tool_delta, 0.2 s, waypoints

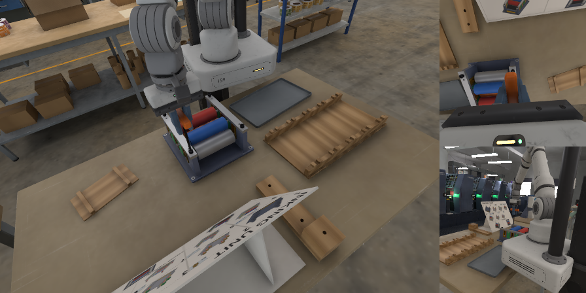R -121 353 402, 0 100 1, -86 0 -51, 17. Base. Camera 552, -7 73 68, 100 9 0

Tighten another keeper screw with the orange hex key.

R500500500500500446483 B500500500
